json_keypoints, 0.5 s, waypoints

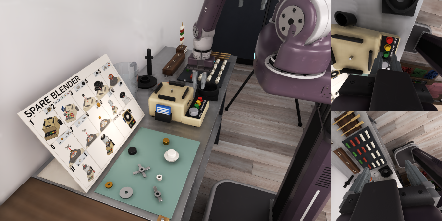R 208 -476 370, 0 0 -100, -97 25 0, 94. L 339 -74 138, 0 0 -100, -100 -2 0, 24. Base. Camera 156 784 632, 29 -76 -58, -93 -35 -1
{"right": {"points": [207.6, -475.3, 489.7, 263.1, -490.0, 369.9, 152.7, -461.6, 369.4]}, "left": {"points": [338.7, -74.8, 257.6, 317.0, -74.9, 137.6, 360.7, -74.1, 137.6]}, "base": [0.0, 0.0, 0.000]}

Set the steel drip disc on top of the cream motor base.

{"right": {"points": [208.0, -474.5, 489.8, 263.6, -489.4, 370.1, 153.1, -461.0, 369.6]}, "left": {"points": [375.3, 118.4, 243.9, 341.2, 110.9, 124.1, 408.0, 127.3, 123.7]}, "base": [0.0, 0.1, 0.000]}
